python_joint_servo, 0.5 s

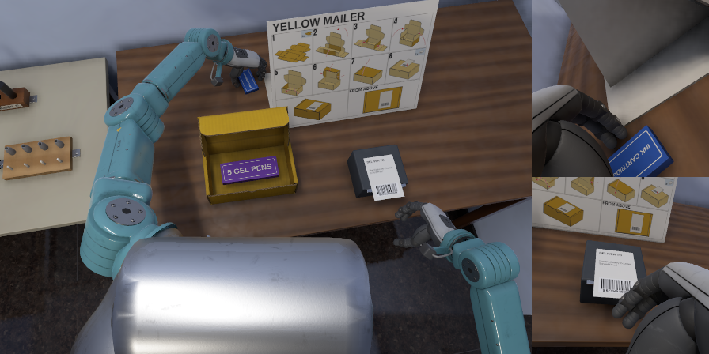R joints 38 46 -33 123 62 -77 41, 432 -147 914, -27 35 -90, 93 33 -15, 48, tips 15 15 125, 21 79 125, 4 78 125. L joints 56 44 -42 50 85 -54 -46, 609 414 795, 0 -1 -100, -85 52 -1, 56, tips 15 -12 124, 21 -83 126, 4 -83 125. Torso joints 283. Base. Camera 110 5 1736, 28 19 -94, 58 -81 1
right.servo_j([0.670, 0.807, -0.575, 2.139, 1.091, -1.339, 0.710])
right.gripper.move(0.048)
right.move_thumb(0.015, 0.015, 0.125)
right.move_index(0.021, 0.079, 0.125)
right.move_middle(0.004, 0.078, 0.125)
left.servo_j([0.973, 0.768, -0.729, 0.872, 1.476, -0.939, -0.811])
left.gripper.move(0.056)
left.move_thumb(0.015, -0.012, 0.124)
left.move_index(0.021, -0.083, 0.126)
left.move_middle(0.004, -0.083, 0.125)
torso.move(0.283)
base.move(0.000, 0.000, 0.000)

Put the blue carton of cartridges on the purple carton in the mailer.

right.servo_j([0.670, 0.806, -0.575, 2.137, 1.091, -1.340, 0.710])
right.gripper.move(0.049)
left.servo_j([0.971, 0.768, -0.729, 0.871, 1.477, -0.937, -0.814])
left.gripper.move(0.044)
left.move_thumb(0.015, -0.017, 0.125)
left.move_index(0.021, -0.075, 0.126)
left.move_middle(0.004, -0.074, 0.125)
